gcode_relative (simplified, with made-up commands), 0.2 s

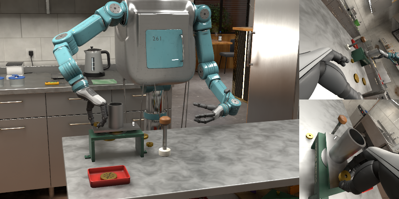R 475 -444 138, 0 0 -100, 76 65 0, 20, tips 15 28 125, 21 64 126, 4 61 125. L 326 69 97, -37 -92 13, -87 39 31, 96, tips 15 12 123, 21 -106 124, 4 -106 125. Base. Camera 1804 -780 556, -90 37 -23, 38 92 1

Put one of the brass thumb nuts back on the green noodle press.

T1 G91 G1 X-0.1 Y-1.2 Z-1.0 A-0.5 B0.1 C-13.6 S5.2
